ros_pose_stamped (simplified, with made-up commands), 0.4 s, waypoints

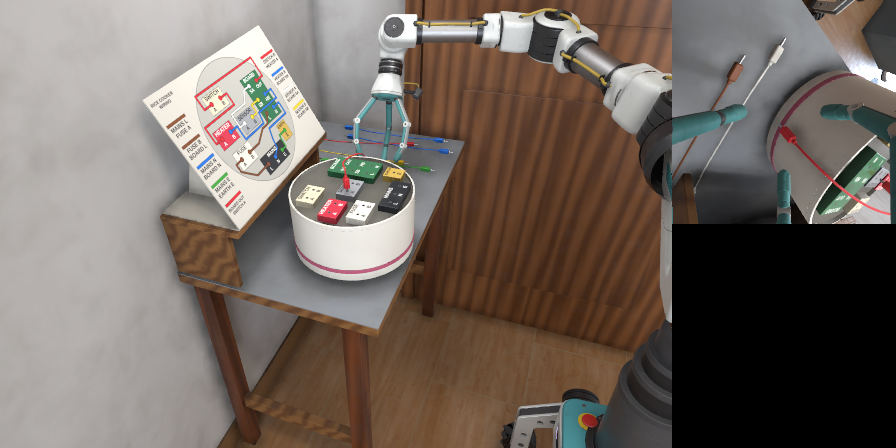R 665 -355 858, -3 58 -81, -5 81 58, 87, tips 0 -50 200, 43 25 200, -43 25 200. Base. Camera 351 764 1553, 29 -73 -61, -94 -32 -7
pose: {position: {x: 0.6647, y: -0.3548, z: 0.8583}, orientation: {x: 0.029, y: -0.952, z: -0.306, w: 0.005}}
gripper: {position: 0.0874}
thumb: {thumb_x: 0.0000, thumb_y: -0.0505, thumb_z: 0.1996}
index: {index_x: 0.0430, index_y: 0.0251, index_z: 0.1999}
middle: {middle_x: -0.0434, middle_y: 0.0248, middle_z: 0.1997}
base: {forward: 0.0000, left: 0.0000, turn_left: 0.000}

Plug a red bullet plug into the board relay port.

pose: {position: {x: 0.6800, y: -0.3236, z: 0.8376}, orientation: {x: 0.017, y: -0.951, z: -0.308, w: 0.025}}
gripper: {position: 0.0589}
thumb: {thumb_x: 0.0000, thumb_y: -0.0347, thumb_z: 0.1996}
index: {index_x: 0.0295, index_y: 0.0172, index_z: 0.1999}
middle: {middle_x: -0.0304, middle_y: 0.0174, middle_z: 0.1997}
base: {forward: 0.0000, left: -0.0002, turn_left: 0.000}
